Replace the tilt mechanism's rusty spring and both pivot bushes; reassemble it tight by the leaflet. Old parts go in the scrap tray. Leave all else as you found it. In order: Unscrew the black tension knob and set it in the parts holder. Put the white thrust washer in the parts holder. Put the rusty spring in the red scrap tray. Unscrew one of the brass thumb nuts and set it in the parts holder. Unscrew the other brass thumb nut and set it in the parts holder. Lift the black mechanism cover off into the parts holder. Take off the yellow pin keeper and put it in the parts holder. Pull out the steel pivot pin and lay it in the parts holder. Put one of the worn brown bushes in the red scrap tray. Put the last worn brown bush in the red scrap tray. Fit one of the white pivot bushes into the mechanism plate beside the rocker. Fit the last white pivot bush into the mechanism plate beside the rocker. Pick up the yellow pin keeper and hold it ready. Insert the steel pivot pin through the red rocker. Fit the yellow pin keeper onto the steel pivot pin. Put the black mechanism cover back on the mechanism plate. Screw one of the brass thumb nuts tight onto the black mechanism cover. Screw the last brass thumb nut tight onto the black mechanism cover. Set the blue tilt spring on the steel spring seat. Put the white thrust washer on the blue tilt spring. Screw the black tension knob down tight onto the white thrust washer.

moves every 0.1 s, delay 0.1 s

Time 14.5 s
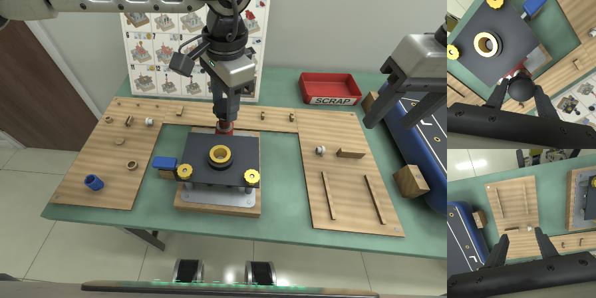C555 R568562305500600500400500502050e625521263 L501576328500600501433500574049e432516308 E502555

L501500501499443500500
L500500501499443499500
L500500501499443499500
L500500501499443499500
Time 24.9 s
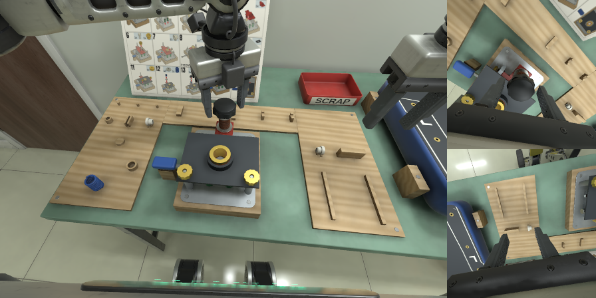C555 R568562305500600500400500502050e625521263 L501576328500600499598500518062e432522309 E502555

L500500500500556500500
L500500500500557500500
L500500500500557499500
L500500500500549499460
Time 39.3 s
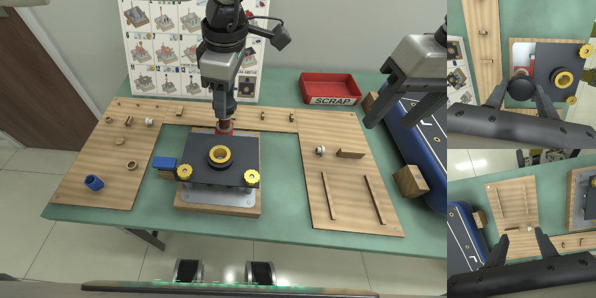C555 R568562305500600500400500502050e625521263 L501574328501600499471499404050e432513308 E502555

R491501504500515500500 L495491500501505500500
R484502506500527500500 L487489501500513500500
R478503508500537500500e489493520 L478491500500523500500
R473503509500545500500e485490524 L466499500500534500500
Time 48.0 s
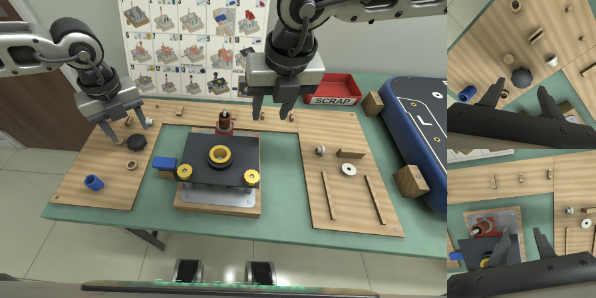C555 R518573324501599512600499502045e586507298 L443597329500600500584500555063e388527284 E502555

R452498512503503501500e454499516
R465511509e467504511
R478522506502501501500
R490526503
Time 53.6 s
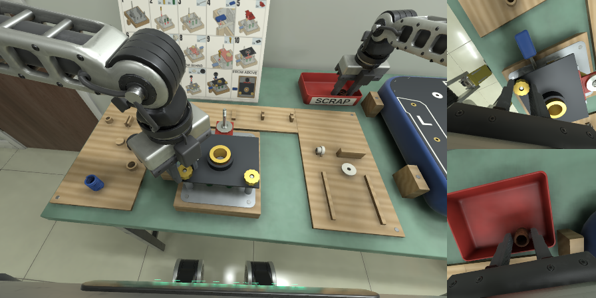C555 R594606376500599515600500498036e594535297 L482586295501600500553500585029e411521301 E502555

L500500501500443500500
L500500501500443500500
L500500501499443500500e500497499
L500500501499443500500
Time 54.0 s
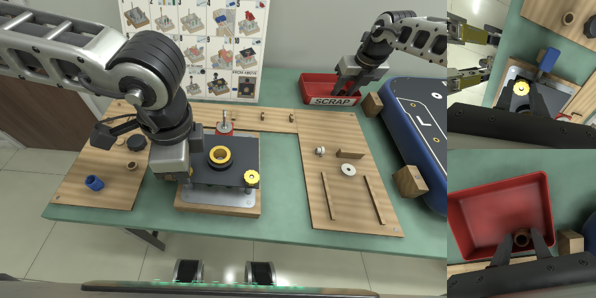C555 R594606376500599516600500498036e594535297 L482586295501600500473500596029e411520301 E502555

R501500500 L500500501499443500500
L500500501500443500500
L500500501500443500500
L500499501499442500500e502497500
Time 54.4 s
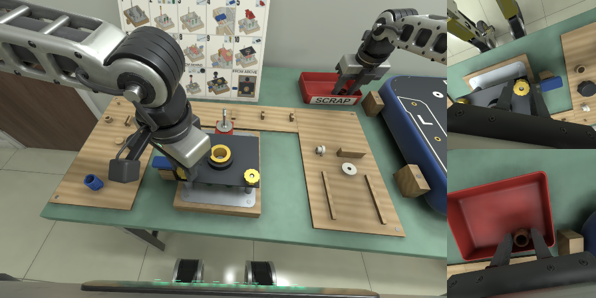C555 R594605376500599515600500498036e595535297 L482586295501600500410501544029e411520301 E502555

L500499501499442500500
L500499501500443500500
L500499501500443500500e500496499
L500499501500443500500
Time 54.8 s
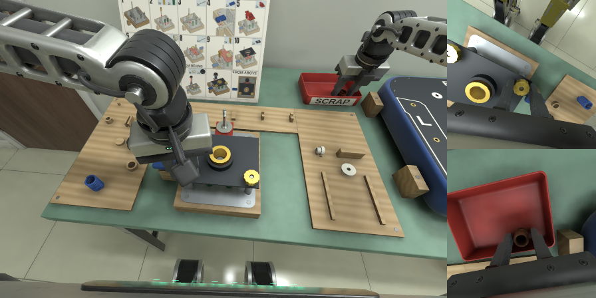C555 R594606376500599515600500498036e594535297 L482586295501600500407501462029e411519301 E502555

L499499501500443501500
L499499501500447501500
L499499501500466501500
hold
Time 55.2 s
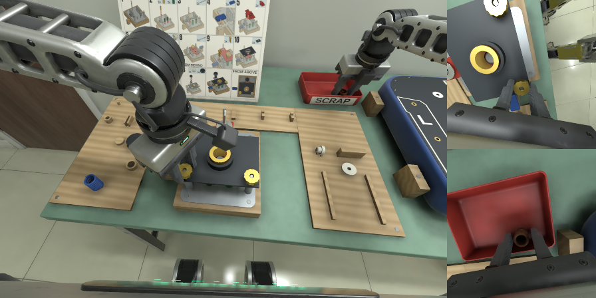C555 R594606376500599515600500498036e594535297 L482586295501600500454501411029e411518301 E502555

hold
hold
R500494500 L499500501500523500512
R499488499500501500500 L499500501500547500500e501500500
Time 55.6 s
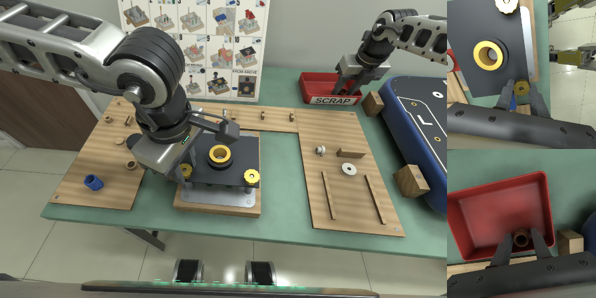C555 R594605376500599515600500498036e595535297 L482586295501600500445501417034e411519301 E502555

R496482493499504500500 L499500501500557501500
R491480483498509501500 L500500500500557501500
R483484469497518503500 L501500499500557500500
R475490456496525504500 L500500499500557500500e500499500
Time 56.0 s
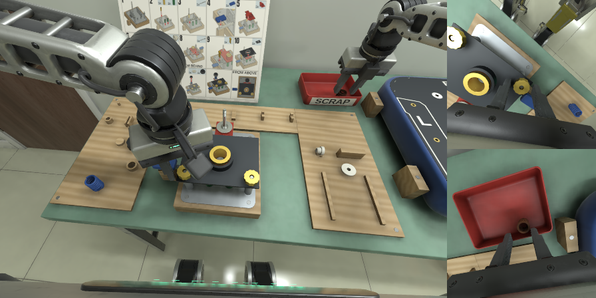C555 R590598369501599513599502483036e602529292 L482586296501600500401501485041e411520301 E502555

R470498447494530503500e525486477 L500500500500557500500
R468502444493533503500e520487479 L500499500500557500500
R469504445493532503500 L500500500500557499500
R472505451494529502500 L500500500500556499500
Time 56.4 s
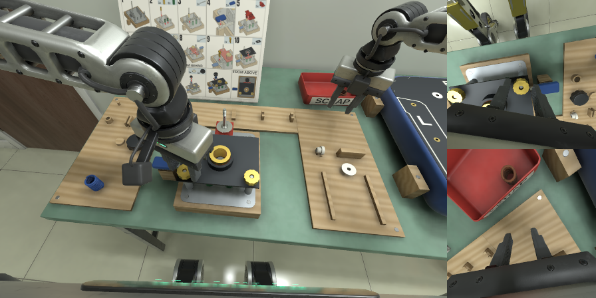C555 R577598346500600505581503442036e612523283 L482586296501600500423501564041e411520301 E502555

R480504463495521501500 L500500500500556500500
R487502477497513501500 L500500500501557500500
R494501489498507500500 L500500500500557500500e500499500
L500500500500557500500
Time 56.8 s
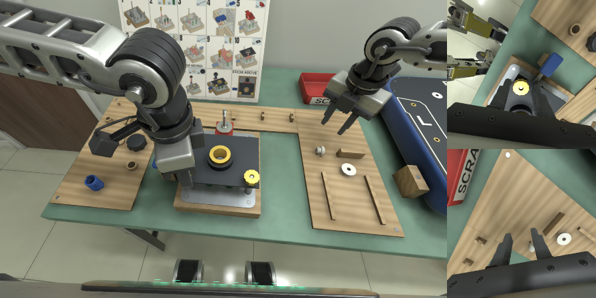C555 R571598334500600501566500425036e614523280 L482586295500600500496500600041e411520301 E502555

R499501500 L500500501500557500500
L500500500500557500500
L500500500500556499500e499498499
L500500500500556499500
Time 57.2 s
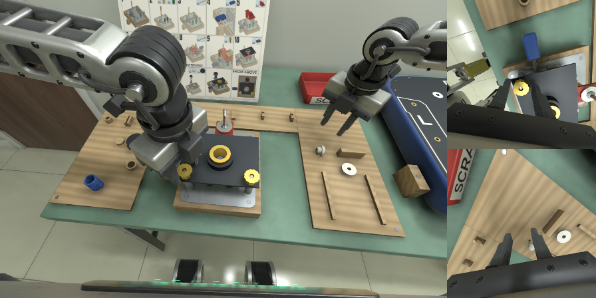C555 R571598334500600500566500425036e614523280 L482586296501600500571500570041e411520301 E502555

L500500500500557500500
L500500500500557500500
L500500500500557500500
L500500500500557500500e499498500
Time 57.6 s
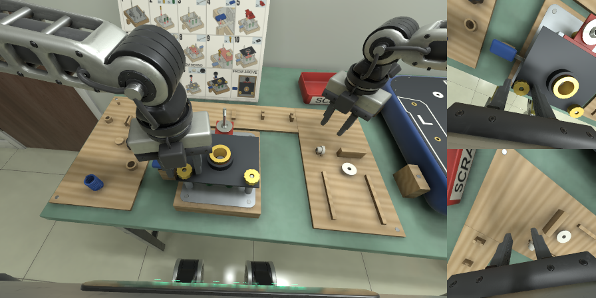C555 R571598334500600500566500425036e614523280 L482586296501600500600499494041e411521301 E502555

L500500500500557500500
L500500500500556500500
L500500500500556499500
L500500500500549499460
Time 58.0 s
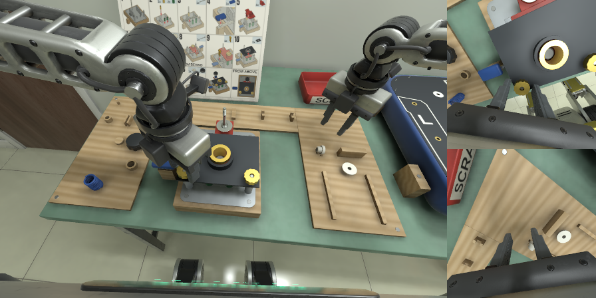C555 R571598334500600500566500425036e614523280 L482585296501600499562499422041e410521301 E502555

L500500500500511500500e500497500
L500500500500469501500
L499500501501447501500
R500500500 L499500501501443501500
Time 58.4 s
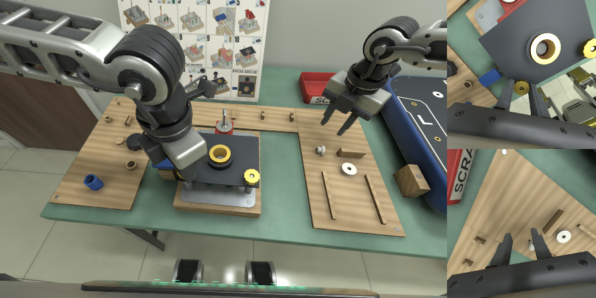C555 R571598334500600500566500425036e614523280 L482586295501600499579499438029e410521301 E502555

L499500501500443501500
L500500501500443501500e502497501
L500500501500443501500
L500500501500443501500
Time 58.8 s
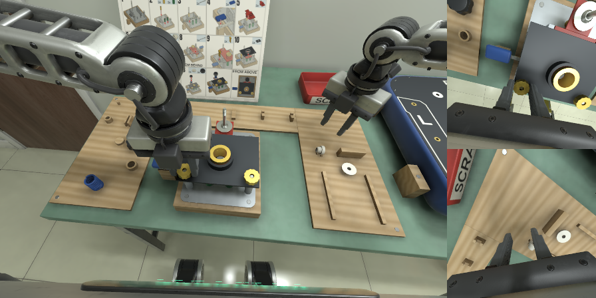C555 R571599334500600500566500425036e614523280 L482586295501600500599499517029e411521301 E502555

L500500501500443501500
L500500501500443501500e502496501
L500500501500443501500
L500500501500443500500
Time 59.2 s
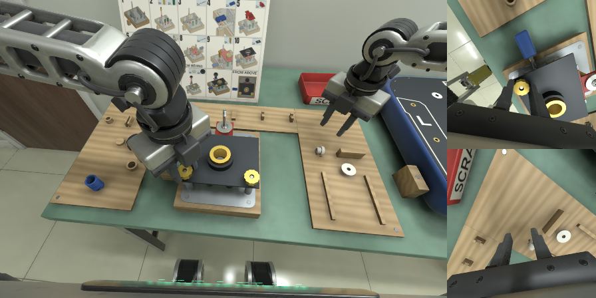C555 R571599334500600500566500425036e614523281 L482587295501600500553500585029e411521302 E502555

L500500501499443500500e499497499
L500500501499443500500
L500500501499443501500
L500500501499443501500
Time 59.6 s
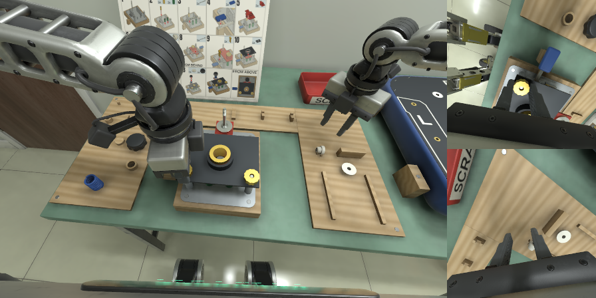C555 R571598334500600500566500425036e614523280 L482586295501600500473500596029e411520301 E502555

L500500501500443500500
L500500501500443500500
L500500501500443500500e501497500
L500500501500443500500
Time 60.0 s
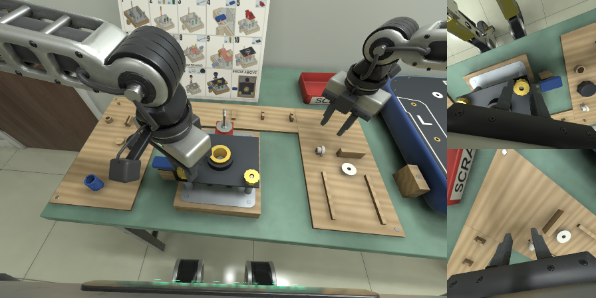C555 R571599334500600500566500425036e614523280 L482586295501600500410501544029e411520301 E502555

L500500501500443500500
L500500501500443500500e499496499
L500500501500443500500
L500500501500443500500
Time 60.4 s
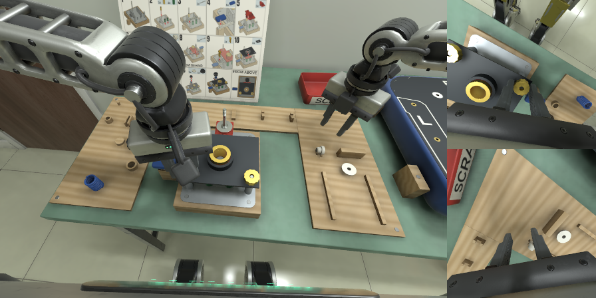C555 R571598334500600500566500425036e614523280 L482585295501600500407501462029e411518301 E502555

L499500501500443500500
L499500501499447500500
L499500501499467500500
L499500501500488501500
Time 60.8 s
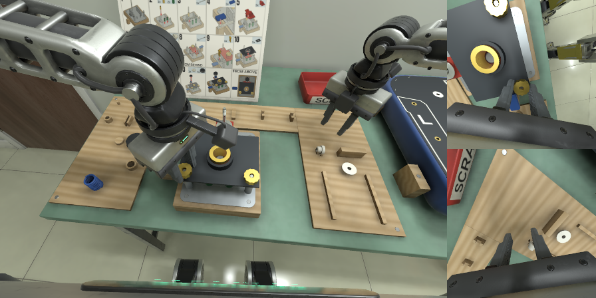C555 R571598334500600500566500425036e614523280 L482585295501600500453500412029e411518301 E502555

L499500501500498501500
hold
L499500501500504500512
L499500501500523500500e502498500
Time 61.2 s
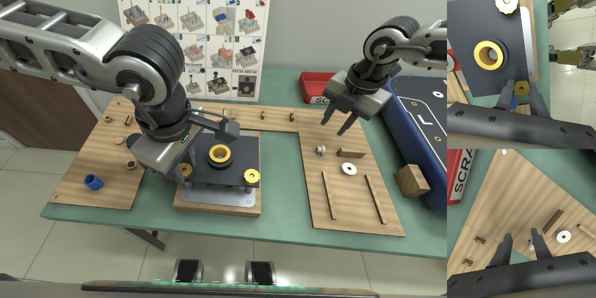C555 R571598334500600500566500425036e614523280 L482585296501600500453501411041e411518301 E502555

L500500500500545500500
L501500500500555500500
L500500500500556500500
L500500500500557500500e501498500
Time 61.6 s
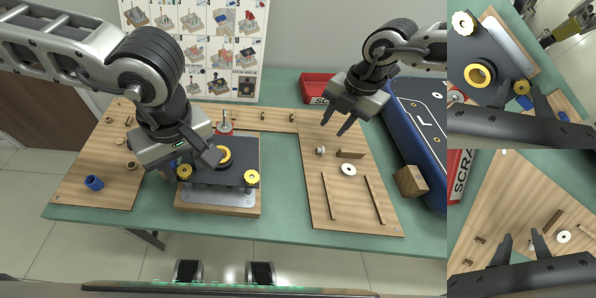C555 R571599334500600500566500425036e614523280 L482586296501600500406501465041e411519301 E502555

L500500500500557500500
L500500500501557500500
L500500500501557500500
L500500500500557500500
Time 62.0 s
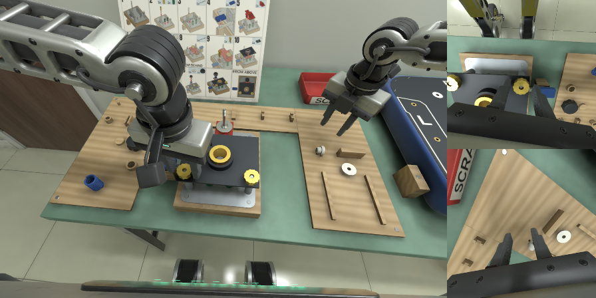C555 R571599334500600500566500425036e614523280 L482586296500600500411500546041e411519301 E502555

L500500500500557500500
L500500500500556500500e499499500
L500500499500556500500
L500500500500557500500
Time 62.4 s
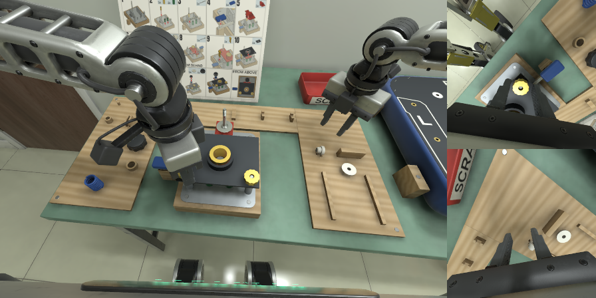C555 R571599334500600500566500425036e614523280 L482586296500600500475500597041e411520301 E502555

L500500500500557500500
L500500500500557499500e499500499
L500500500500557499500
L500500500500557500500
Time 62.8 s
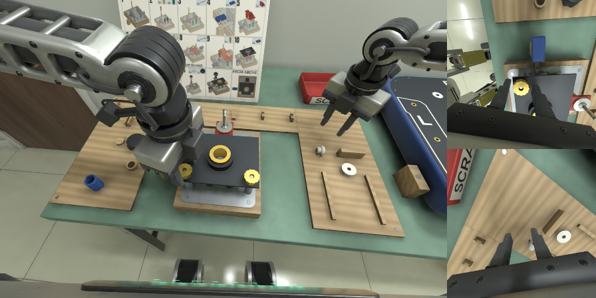C555 R571599334500600500566500425036e614523280 L482586295501600500556500583041e410520301 E502555

L500500500500556500500
L500500500500556500500
L500500500500557500500e499498500
L500500500500557500500
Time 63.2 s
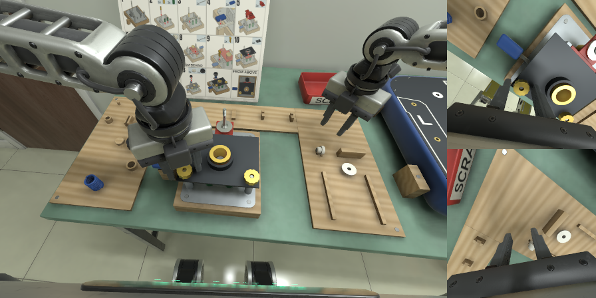C555 R571598334500600500566500425036e614523280 L482586295501600500599499515041e411521301 E502555

L500500500500557500500
L500500500500557500500
L500500500500557500500e499499500
L500500500500556500500
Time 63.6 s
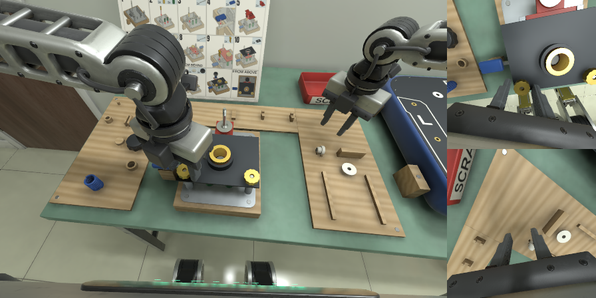C555 R571598334501600500566500425036e614523280 L482585295501600499577499436041e411521301 E502555

L500500500500549500460
L500500500500510500500
L499500501500468500500
L499500501500447500500e500496499
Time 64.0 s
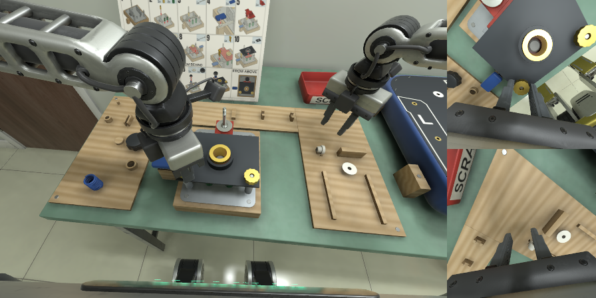C555 R571598334500600500566500425036e614523280 L482585295501600499564499423028e410521301 E502555

L499500501500443500500
L500500501500443501500
L500500501500442501500
L500500501500442500500
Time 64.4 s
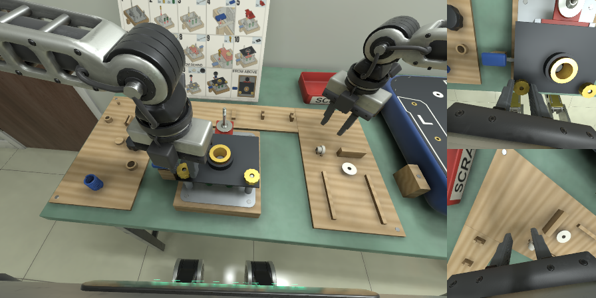C555 R571598334500600500566500425036e614523280 L482585295501600499600499496028e411521301 E502555

L499500501500443501500
L500500501500443501500e502496501
L500500501500442501500
L500500501500442501500
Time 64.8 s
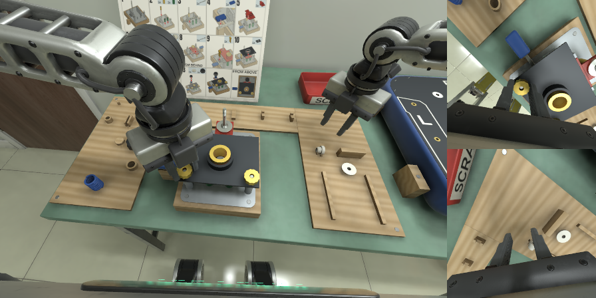C555 R571599334500600500566500425036e614523281 L482586295501600500570500572028e411521301 E502555

L500500501500443500500
L500500501500443500500e501497500
L500500501500442500500
L500500501499442500500
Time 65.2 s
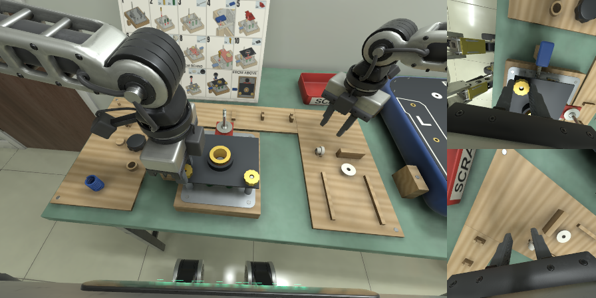C555 R571599334500600500566500425036e614523281 L482586295501600500493500600028e411521301 E502555

L500500501499443500500e500496499
L500500501499443500500
L500500501500443500500
L500500501500443500500
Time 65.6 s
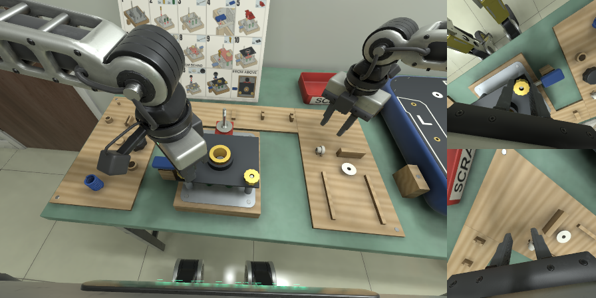C555 R571599334500600500566500425036e614523280 L482585295501600500421501561028e411519301 E502555

L500500501500443500500
L500500501500443500500e501497500
L500500501500443500500
L500500501500443500500
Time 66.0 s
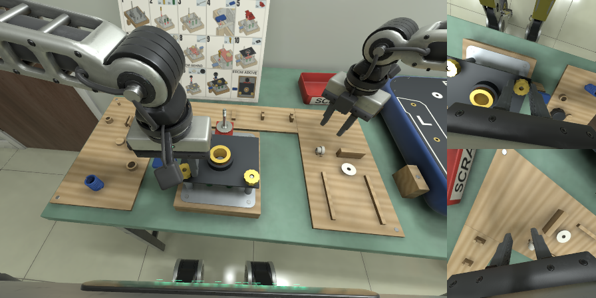C555 R571599334500600500566500425036e614523281 L482586295501600500402501482028e411519301 E502555

L500500501499443500500e499496499
L499500501499443500500
L499500501500447501500
L499500501500467501500
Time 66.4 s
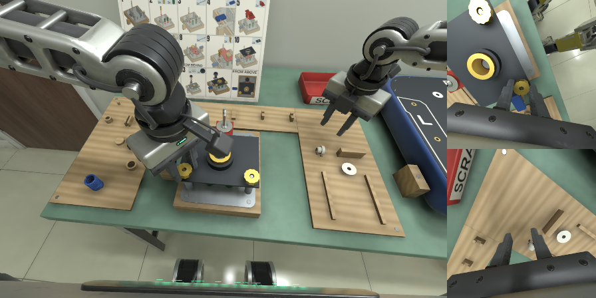C555 R571598334500600500566500425036e614523280 L482585295501600500445500416028e411517301 E502555

L499500501500488501500
hold
hold
L499500501500523500512
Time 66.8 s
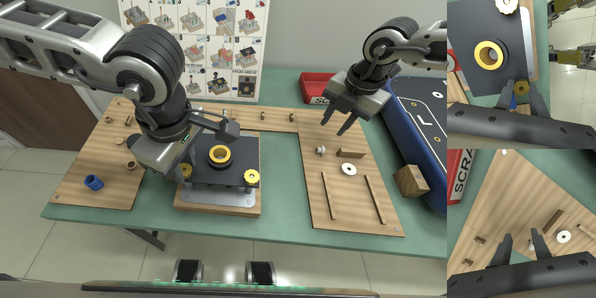C555 R571598334500600500566500425036e614523280 L482585295501600500455500411028e411517301 E502555

L499500501500546500500
L500500501500557500500
L500500500500557500500e501498500
L500500500500557500500
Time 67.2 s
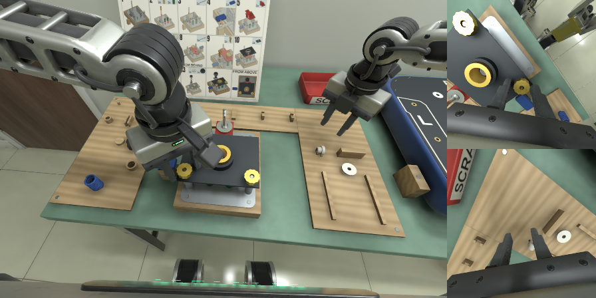C555 R571598334500600500566500425036e614523280 L482585296501600499406501465040e411518301 E502555

L500499500501557500500
L500500500501557500500
L500500500500557500500
L500500500500557500500e500500500
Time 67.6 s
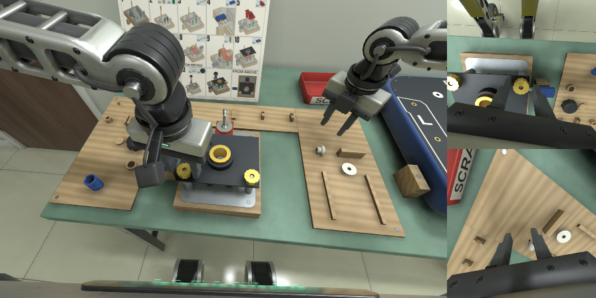C555 R571598334500600500566500425036e614523280 L482585296501600500411501546040e411519301 E502555

L500500500500557500500
L500500499500557500500
L500500500500556500500
L500500500500556499500e499499499
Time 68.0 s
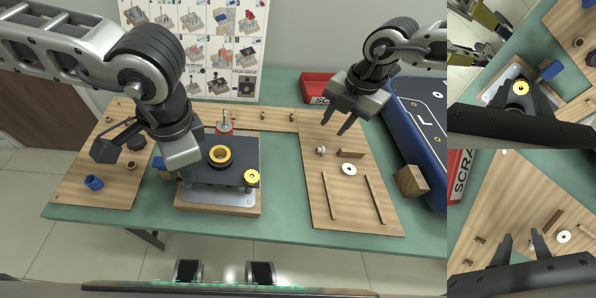C555 R571598334500600500566500425036e614523280 L482585295500600500475500597040e411520301 E502555

L500500500500557499500
L500500500500557500500
L500500500500557500500
L500500500500557500500
